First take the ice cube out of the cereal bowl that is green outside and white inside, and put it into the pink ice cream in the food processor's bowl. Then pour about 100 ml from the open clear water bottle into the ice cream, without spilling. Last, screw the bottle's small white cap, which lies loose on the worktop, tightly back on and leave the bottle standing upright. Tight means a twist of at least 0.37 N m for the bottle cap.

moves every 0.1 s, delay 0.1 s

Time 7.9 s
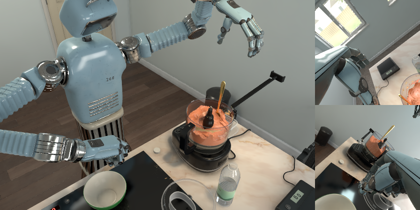C537 R470650382508600501584493553000t518571628i517607627m506564581r491563559l478562551e365612374 L569580442500600500437500578108t516477626i525345627m506345627r489344622l472344603e544589523

R530464522498509498500
R531464523499509498500
R532466524499509498500e523480493
R534469525499508498500e529481492
R537474527499506498500e535482492
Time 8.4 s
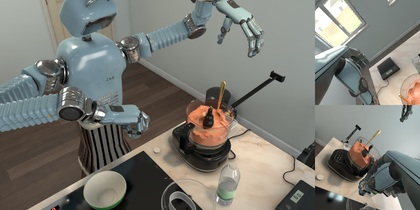C537 R487631395509599496592493538000t518571628i517607627m506564581r491564558l478562551e377601370 L569580442500600500438500578108t516477626i525345627m506345627r489344622l472344603e544589523

R539480528499505498500e542485493
R541485529499504498500e547488495
R542489530
R542493531
R543497530
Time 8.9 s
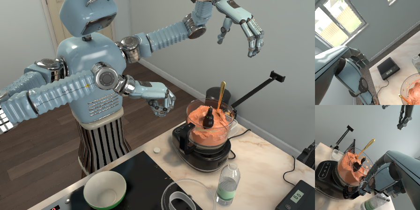C537 R510623412510599495594492533000t518571628i517607627m506564581r491564558l478562551e404595369 L569580442500600500437500578108t516477626i525345627m506345627r489344622l472344603e544589523

R543499530
R543499530
R543499531e549491517
R543500531e547492520
R539508528 L499499501
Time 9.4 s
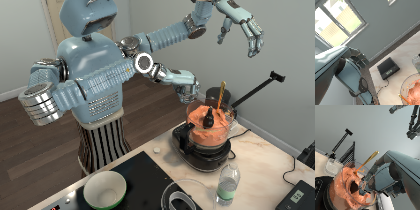C537 R533622429510599495594492533000t518571628i517607627m506564581r491564558l478562551e431591377 L569580442500600500437500578108t516477626i525345627m506345627r489344622l472344603e544589523

R534521524
R524531516500501499500
R511537507
R502534501
R499526499
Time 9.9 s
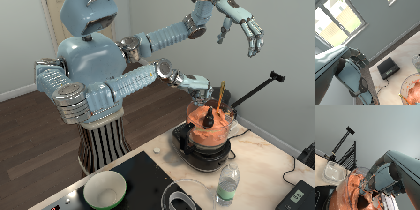C537 R544638437511599495594492533000t518571628i517607627m506564581r491564558l478562551e443599382 L569580443500600500438500578108t516477626i525345627m506345627r489344622l472344603e544589523

R500519500
R500516501
R500510500
R499504499
Rt499507499i501492499m501499495r499501499
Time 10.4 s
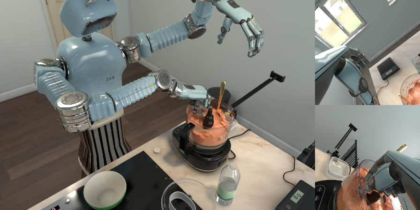C537 R544645437511599495594491533000t518571628i517607627m506564581r491564558l478562551e443604381 L569580442500600500438500578108t516477626i525345627m506345627r489344622l472344603e544589523

hold
hold
Rt499504499i500497500m501499498
Rt500500499i500501500m500499501r501500500
Rt500500498i500502500
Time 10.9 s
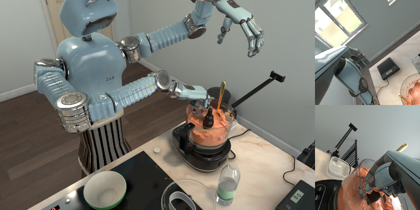C537 R544645437511599495594491533000t519570629i516607628m506564580r490564557l478562551e443604381 L569580443500600500438500578108t516477626i525345627m506345627r489344622l472344603e544589523

Rt500497498i501504500
Rt498492499i500507500m501502500r499500502l500500502
Rt498494499i500507499r499498508l502497505
Rt498496500i500504500m501504501r499499506l501500505
Ri500501500m500504500r500498506l502498506
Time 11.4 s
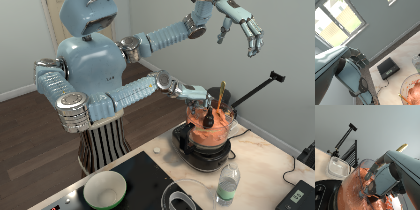C537 R544645437511599495594491533011t517563628i517616627m507565581r490563563l479560555e443604381 L569580443500600500438500578108t516477626i525345627m506345627r489344622l472344603e544589523

Rt499500499m500502500r500500507l501500507
Rm500500499
Rr500501504
Rr500501502
hold
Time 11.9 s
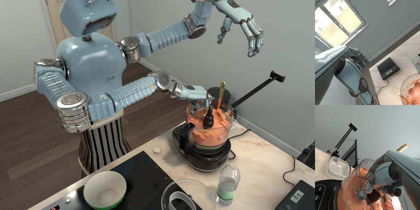C537 R544645437511599495594491533014t517562627i517616627m507570582r491563571l479560562e443604381 L569580443500600500438500578108t516477626i525345627m506345627r489344622l472344603e544589523

Rr500500501
R500496500
R500490500
R499481500
R499471500e499478502
R500461499
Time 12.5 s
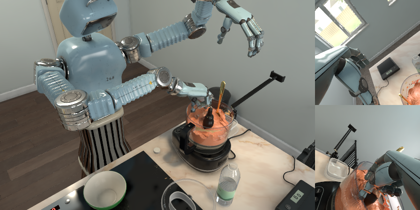C537 R544639437511599495594491533014t517562627i517616627m507570582r491563572l479560562e442599382 L569580442500600500438500578108t516477626i525345627m506345627r489344622l472344603e544589523

R500453496501501500500
R499458487505504499500
R499471474510507497500
R499485466513509496500
R500494463514511497500
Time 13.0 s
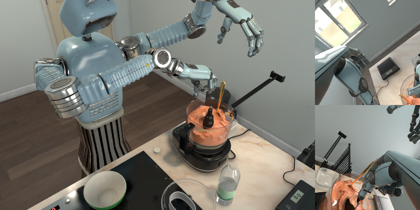C537 R544619429514599504596486524014t517562627i517616627m507570582r491563572l479560562e437594379 L569580443500600500438500578108t516477626i525345627m506345627r489344622l472344603e544589523

R500498464515511497500
R499500464514510496500
R499500464514510496500
R499500463514511497500e484512492
R499502464514511497500e484510493
